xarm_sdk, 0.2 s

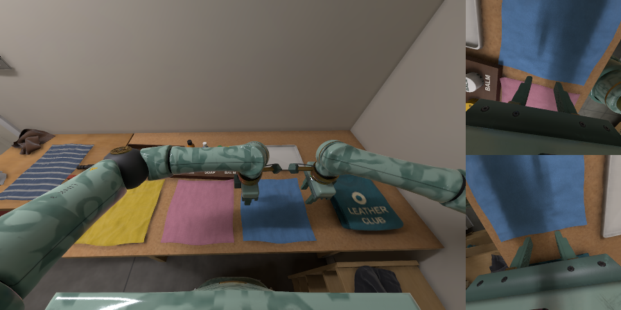R 398 -264 86, 2 0 -100, 100 1 2, 46. L 394 -49 86, 1 -1 -100, -100 -2 -1, 44. Base. Head 0 49. Camera 137 0 594, 66 0 -75, 0 -100 0
right.set_servo_cartesian([398.2, -263.8, 86.1, 178.9, 0.2, 90.5])
right.set_gripper_position(352)
left.set_servo_cartesian([393.6, -49.4, 86.1, -179.3, -0.4, -88.7])
left.set_gripper_position(343)
base.move(0.0, 0.0, 0.0)
head.move(0.0, 48.6)

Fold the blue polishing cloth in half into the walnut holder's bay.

right.set_servo_cartesian([398.2, -263.8, 85.5, 178.9, 0.2, 90.5])
left.set_servo_cartesian([393.0, -52.6, 85.7, -179.4, -0.4, -90.2])
base.move(-0.1, -0.1, 0.0)
